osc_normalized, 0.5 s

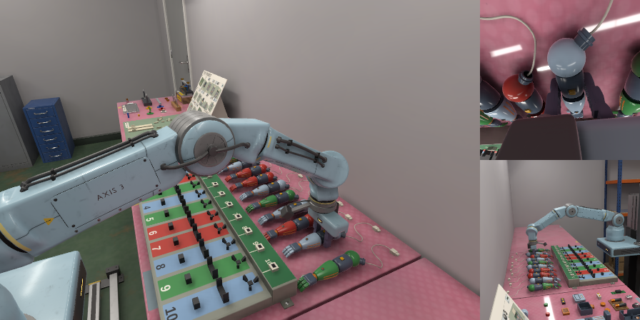R 750 67 -11, 0 0 -100, 0 -100 0, 31. Base. Camera 347 -388 492, 34 83 -44, 92 -39 -3

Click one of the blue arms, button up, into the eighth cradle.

[0.000, 0.000, 0.087, 0.000, 0.000, 0.000, 1.00, 0.000, 0.000, 0.000]
